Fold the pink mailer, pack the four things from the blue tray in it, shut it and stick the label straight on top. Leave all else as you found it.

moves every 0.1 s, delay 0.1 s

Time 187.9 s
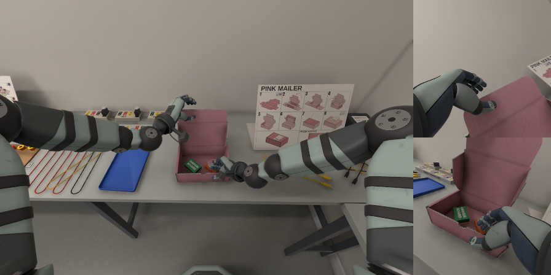C548 R507645335442582499499500600029t513519605i518560605m503560605r490560602e580554297 L488597369557558558501570429036t513485605i517437605m503436605r490435602e421541292 E500547

L500503498501499500500
hold
Rt500503500i500498500m500499500r500499500 Lt500498500i500502500m500502500r500502500
R501499499t500506500i500495500m500496500r500495500 L500499499t500495500i500505500m500505500r500505500
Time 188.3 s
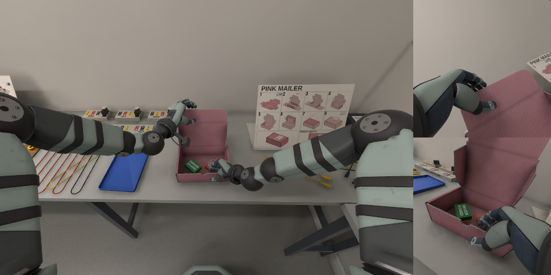C548 R506648335442582499498500600029t513519605i518560605m503560605r490560602e579557299 L488600369556558559501571429036t513485605i517437605m503436605r490435602e422543294 E500547

Rt500506500i500495500 Li500505500m500505500
Rt500505500i500495500m500496500r500495500 Lt500495500i500506500m500505500r500505500
Rt500505500i500495500m500496500r500495500 Lt500496500i500506500m500505500r500505500
Rt500505500i500495500m500496500r500495500 Lt500496500i500506500m500505500r500505500
